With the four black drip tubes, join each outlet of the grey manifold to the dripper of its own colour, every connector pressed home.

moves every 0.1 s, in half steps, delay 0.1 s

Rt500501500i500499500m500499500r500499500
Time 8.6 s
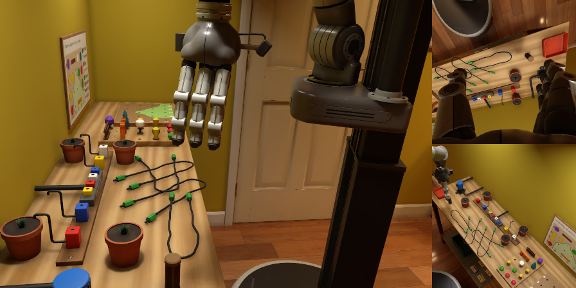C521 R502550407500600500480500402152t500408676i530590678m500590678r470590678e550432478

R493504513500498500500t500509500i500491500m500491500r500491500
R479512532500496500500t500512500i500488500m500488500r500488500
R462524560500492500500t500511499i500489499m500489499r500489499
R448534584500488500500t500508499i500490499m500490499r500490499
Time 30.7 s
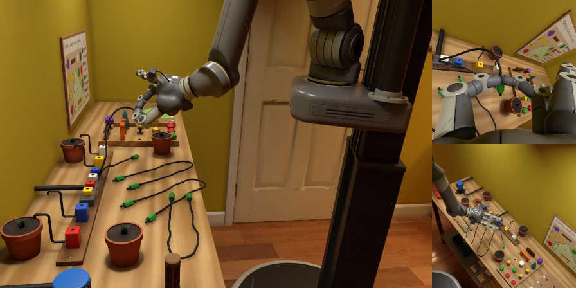C521 R449571492418542539511445583000t500483658i530615665m500504661r470606670e536448460

R459528456472514552500t500518489m500473479r500499501
R458530454471512555500
R454532455471508555500t500518488i500499500m500472477r500498501
R446536457474504551500
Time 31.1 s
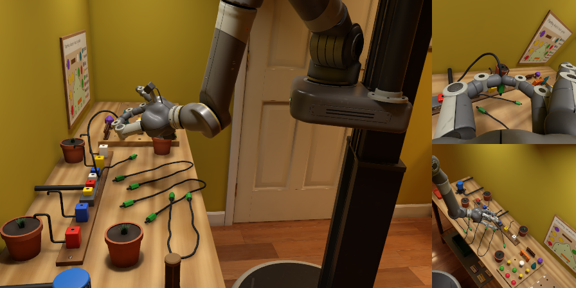C521 R441576484411519542535468588000t500483658i530614666m500504661r470606671e527471443

R440544462478500542500t500519488i500498501m500471476r500498501
R445554476486500524500t500520487i500494504m500470475r500498501
R457558489i500492505
R473548497500498500500m500469474r500498501
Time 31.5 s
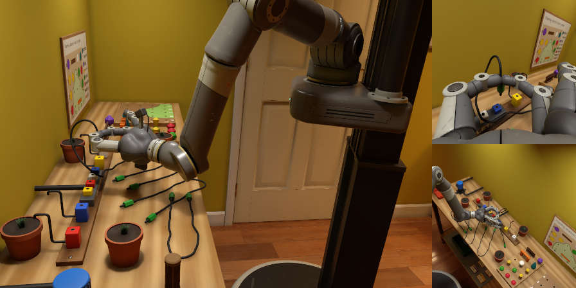C521 R429584475410495544544499590000t500483658i530612667m500504661r470604672e522497433

R486534499t500521486i500496502m500469473
R495518498i500496502m500468472r500498501
Rt500520487i500494503m500470475r500495502
Rt500516490i500492504m500475480r500492504
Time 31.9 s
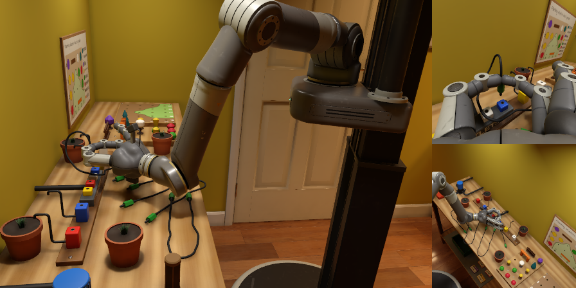C521 R424594474410494544544500590000t500483658i530604672m500504661r470602673e520505434

Rt500513492i500492504m500479485r500491504
Ri500494503m500480485r500495502
Rr500498501
R501504502
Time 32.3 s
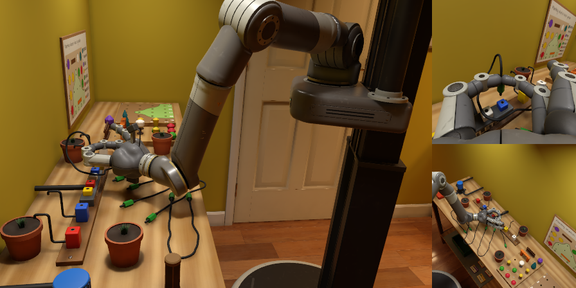C521 R424594474410495543544500590000t500483659i530595676m500504661r470593677e520505434

R505514504
R507522505i500500499r500501500
R506518503
R502512503
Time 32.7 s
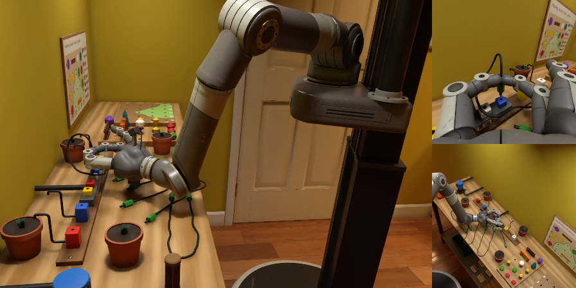C521 R424596475410495544544500590000t500483658i530594677m500504661r470593677e520508433

R497510504
R495510503
R498510501
R503510498
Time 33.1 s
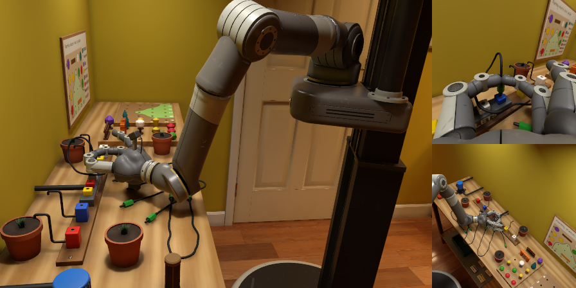C521 R424599476410495543544500590000t500483658i530594676m500504661r470594677e519510434

R506508499i500501500m500479485
R506506499t500516490m500475481
Rt500519488m500472477
Rt500521486m500469473
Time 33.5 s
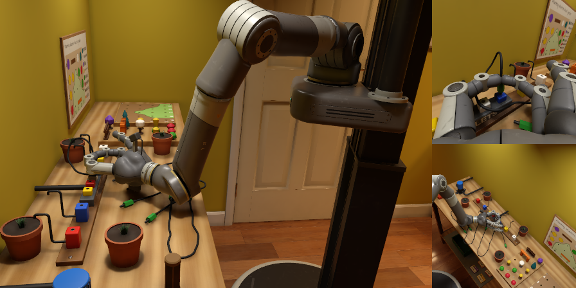C521 R425600475410494543544500590000t500483659i530595676m500504661r470594677e519511433

Rt500523484m500466469
Rt500525482m500463465
R504508500t500526481m500463464
R506516499
R506522499
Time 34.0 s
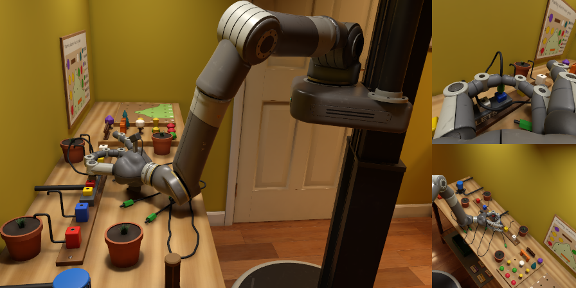C521 R425600475410494544544500590000t500483659i530595676m500504662r470594677e519512433

R506526499
R504530500
R504526500
R504524500
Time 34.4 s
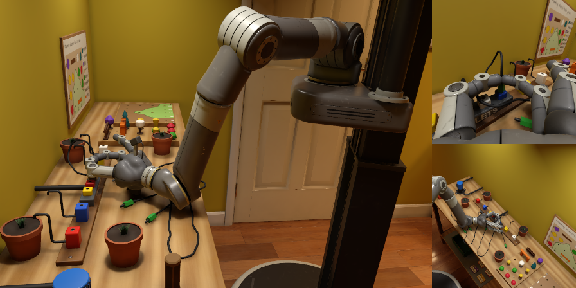C521 R425602475410493543543501590000t500484659i530595676m500505662r470594677e519514433

R504514500
R504506500
R504500500e496490505
R504498500
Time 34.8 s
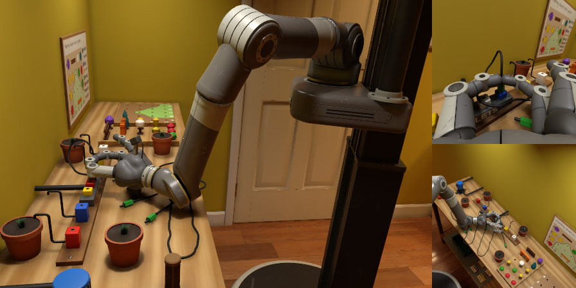C521 R425602475410494543544500590000t500484659i530595676m500505662r470594677e519514433

R504500500
R504502500
hold
hold
R500500500500500500500
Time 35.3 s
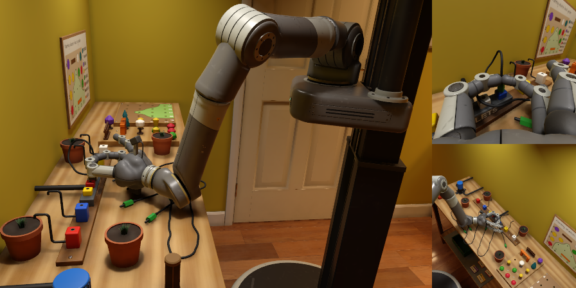C521 R425602475410494544544500590000t500484659i530595676m500505662r470594677e519513433

hold
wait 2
Rt500525481m500463464r500501499
R503500501t500518487i500508497m500474475r500508496
R504502500t500503494i500517491m500498491r500517491
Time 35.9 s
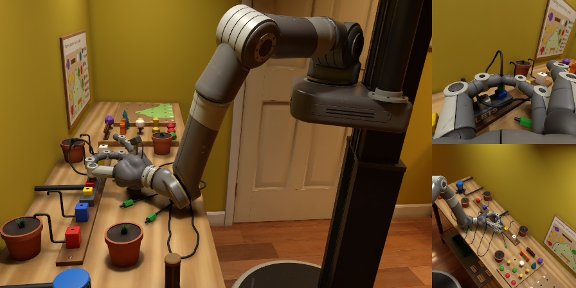C521 R425602475410494544544500590000t500484659i530595676m500505662r470594677e519513433

R504502500501500497500t500492499i500522487m500517498r500522487
Rt500490500i500517489m500520499r500519488
R504502500499500498500t500489501i500513490m500520501r500514489
Rt500491501i500508493m500509501r500509492
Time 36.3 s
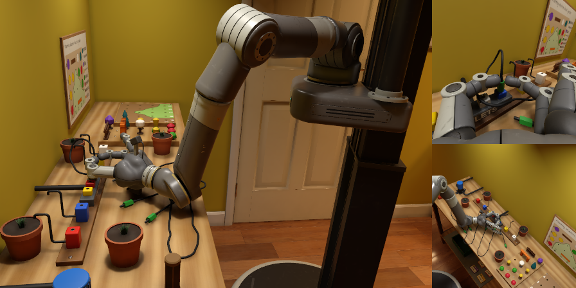C521 R425602475410494544544500590007t500481657i530614666m500512658r470613667e519513433

Rt500496500m500502500
Rt500500501i500505496m500498500r500503497
Rt500502500i500505496m500498500
R502498499i500503497
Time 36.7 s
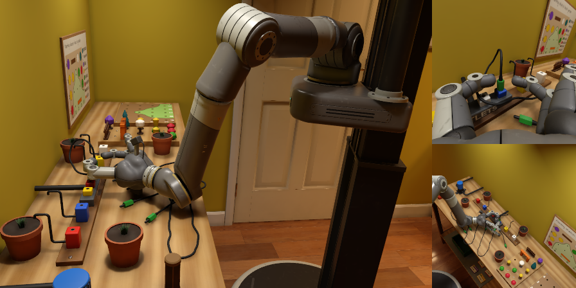C521 R426602475410495544544500590029t500472658i530622660m500525660r470624657e519513433

R517486493
R537468488i500501499
R556440494i500504497
R565420505501502497500
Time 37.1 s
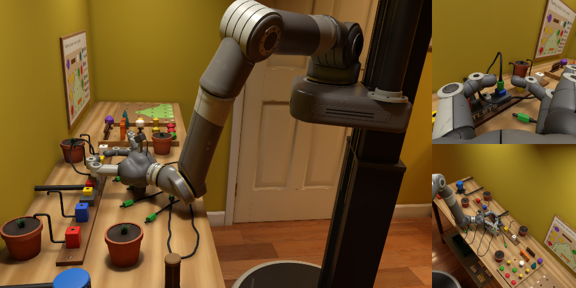C521 R430599473410495543543500590026t500474658i530622660m500523660r470624657e522509431

R551428522511508482500i500502498
R530448534522514465500
R512470537524516457500e486400561
R502482533523514455500
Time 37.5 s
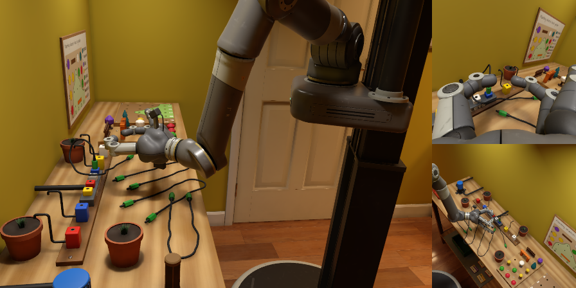C521 R440585476411502546546490588026t500474658i530625656m500523660r470624657e527487433

R497488531523512455500
R496490530523512455500
R495492528521510456500
R494492526519508457500
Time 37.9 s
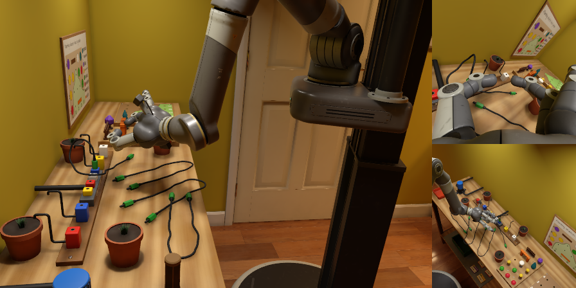C521 R441582484421521557546459579026t500474658i530625657m500523660r470624657e524471446

R494492526519508457500
R495492528517506456500
R496494530514504455500
R494494531513502454500
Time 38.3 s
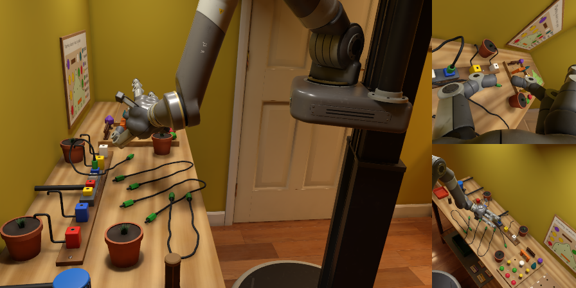C521 R440581491436538567530432567026t500474658i530625657m500523660r470624657e522463457

R494494531509498454500
R495494532504496454500
R494492535500494454500
R495494537495490455500
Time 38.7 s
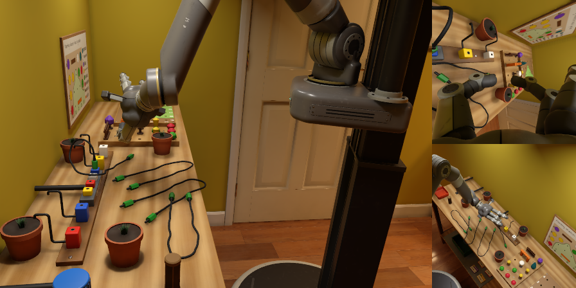C521 R440580498452553570503422562026t500474658i530625657m500523660r470624657e520458469

R495496537489486456500
R497496536485484460500
R497496536480482465500
R496496534475480468500
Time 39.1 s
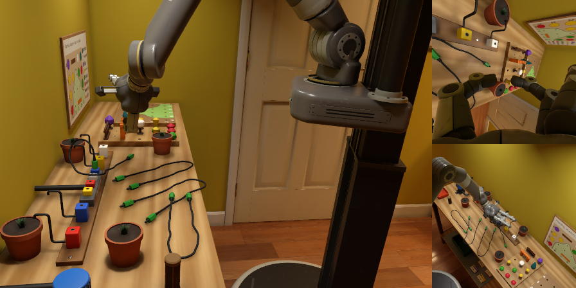C521 R439579505466571561472430566026t500474658i530625657m500523660r470624657e519452485

R495496532474480471500
R496496534475480472500
R495500532475478475500
R495502532473478476500
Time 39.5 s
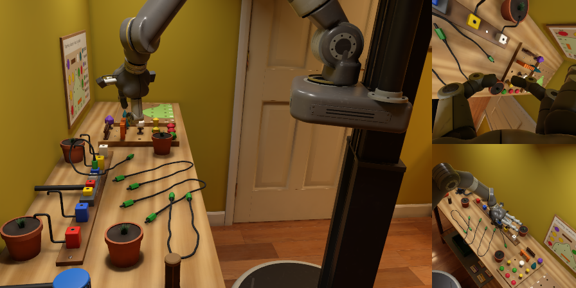C521 R439579511475586545451449570026t500474658i530625657m500523660r470624657e521448504

R497508536471476477500
R497516536469474478500e497532609
R496540534470476480500e488556621
R497558531474480482500e481578621
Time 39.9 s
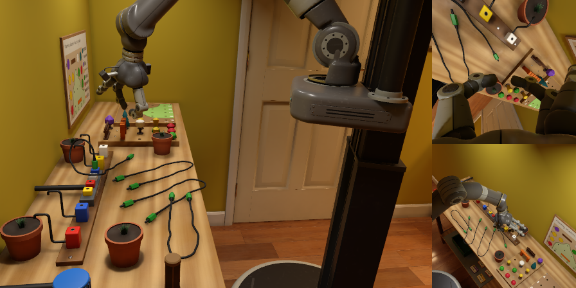C521 R438580519486597519429477567026t500474658i530625657m500523660r470624657e522451526

R499560519483488491500e483568585
R500550504494496497500e485544538
R503528496
R501510497
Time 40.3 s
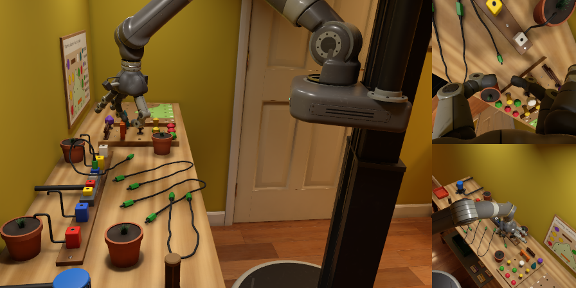C521 R438591523493600505421491561026t500474658i530625657m500523660r470624657e518465544

hold
R501500502
hold
hold
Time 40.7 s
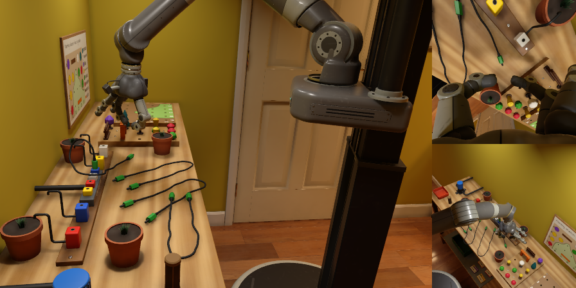C521 R438594523493600505421491561026t500474658i530625657m500523660r470624657e518466544

R500506496499482503500
R500512491499464503500
R500520488500452504500
R498526485501444506500
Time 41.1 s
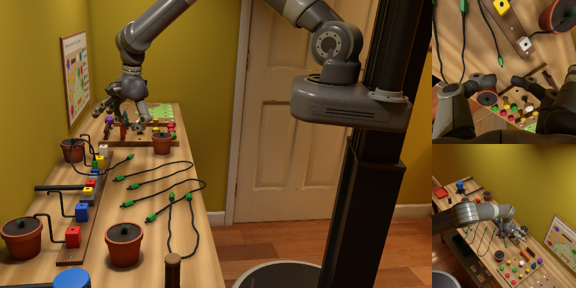C521 R438595522492600504414491550026t500474658i530625657m500523660r470624657e518467546

R498536485501442506500
R499550487501446506500
R499558489501460506500
R499558494502476503500
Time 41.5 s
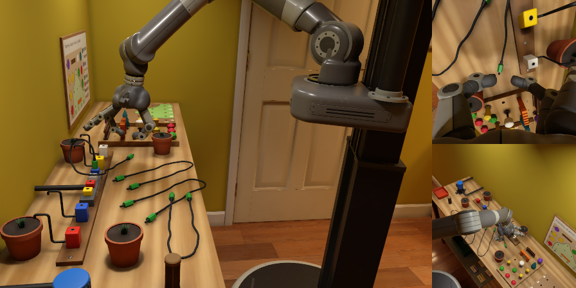C521 R437603519486599500401486509026t500474658i530625657m500523660r470624657e517474552

R501558497501488502500
R500556500501494502500
R500544500
R502528499e489514492
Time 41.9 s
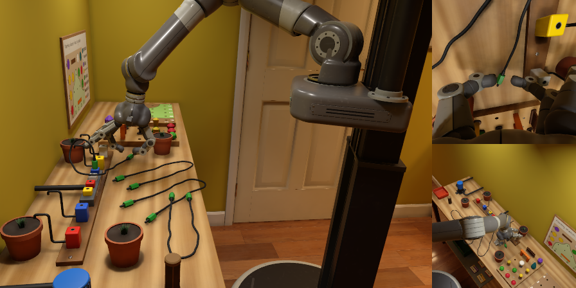C521 R437616518485599499401485496026t500474658i530625657m500523660r470624657e513483554

R500514500e494504494
Re498500497
hold
hold
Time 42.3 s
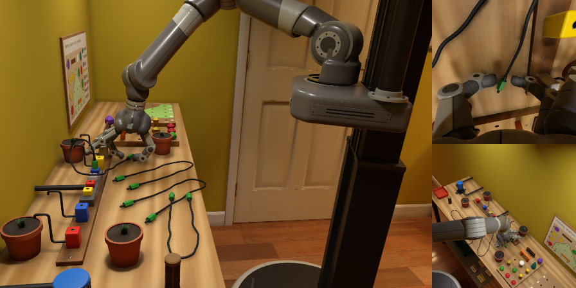C521 R437620518484599500401484496026t500474658i530625657m500523660r470624657e512485553

hold
Rt500505500m500496500
hold
Rm500496500
Rt500504500m500496500
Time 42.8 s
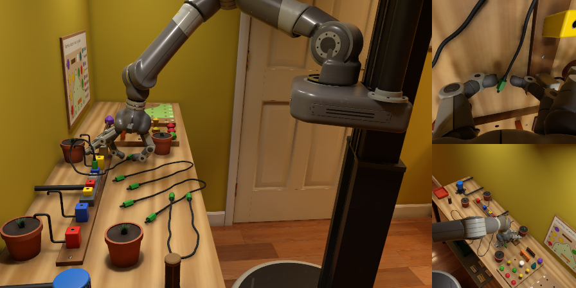C521 R437620518484599500401484496020t500477658i530625657m500521660r470624657e512485553

Rm500496500
Rt500503500m500496500
Rt500504500m500496501
Rt500504500m500496501
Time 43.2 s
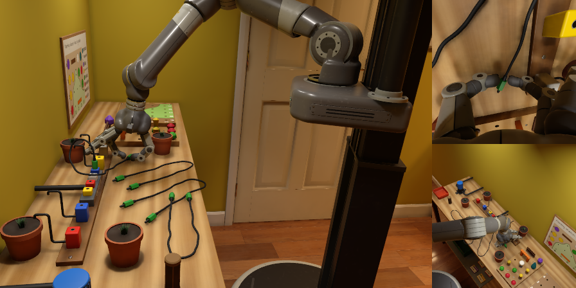C521 R437620518484599500401484496013t500480658i530625657m500517660r470624657e512485553

Rt500504499m500495500
Rt500504500m500494500
Rt500504500m500494500
Rt500500499m500498499r500500501
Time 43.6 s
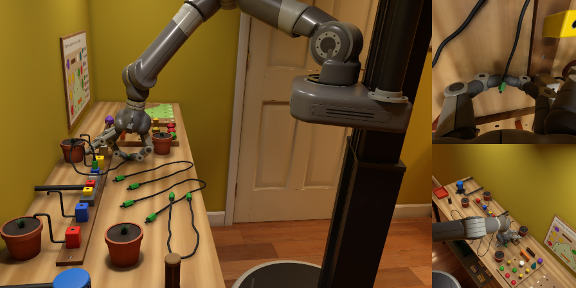C521 R437620518484599500401484496004t500484658i530625657m500512660r470624657e512485553

Rt500503496i500495504m500494495r500497503
Rt500507494i500493506m500489492r500493506
R500498500i500493506m500488493r500493506
R500496500t500509495i500492506r500492506
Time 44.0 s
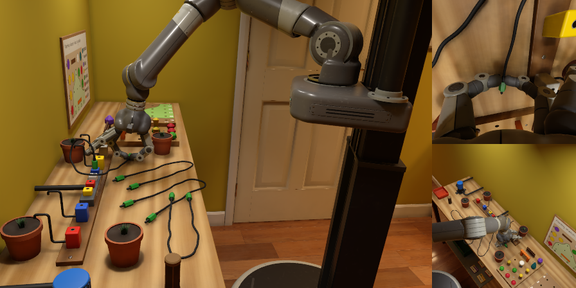C521 R437620518484599500401484496003t500484658i530621660m500510659r470622659e512485553

R500494500i500492506r500492506
Ri500492506r500492506
Ri500492505r500492505
Ri500492505r500492505
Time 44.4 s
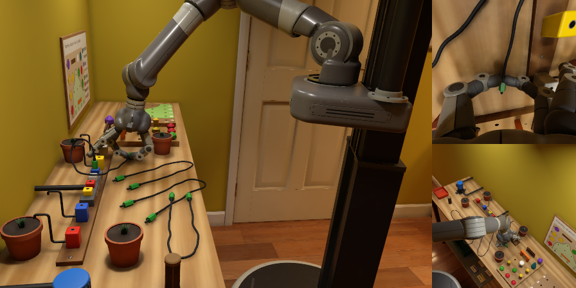C521 R437619518484599500401484496003t500484658i530612667m500510660r470613666e512484553

Ri500492505r500492505
R500486500t500515490i500493504m500479487r500492505
R502462499t500523484m500468476r500494503
R506430494501504502500t500525482m500466471r500496502
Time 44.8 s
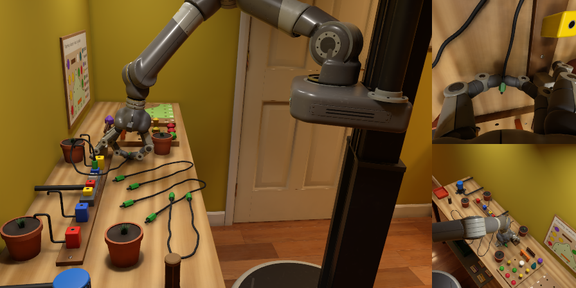C521 R437618518484599500401484496001t500485658i530603673m500509659r470603672e512484553

R512404484505512504500i500497501m500465470r500497501
R521396472511520508500t500524483i500496502m500464469r500496502
R530406460516528512500i500496502
R535424455515534515500i500496502r500497501
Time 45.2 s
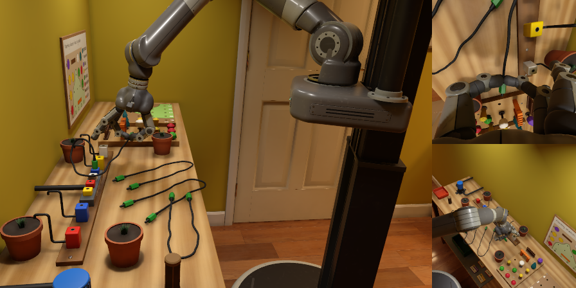C521 R439602516481598503402481502000t500487657i530599674m500509660r470599675e519467547

R534440458514534517500
R532450459515534519500
R534454458513532520500
R535456455512532521500t500524482m500462467
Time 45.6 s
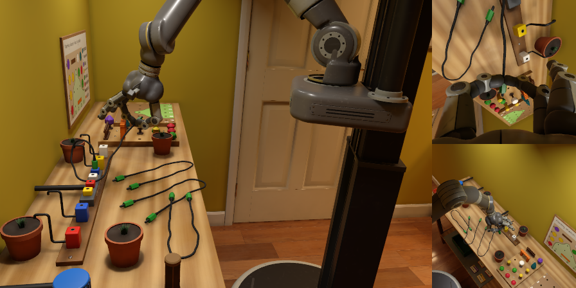C521 R447585506471593522410466526000t500488658i530595676m500509661r470595676e525448525

R536456457513532523500
R532458455509532525500
R526464449507532528500
R521472447501530531500
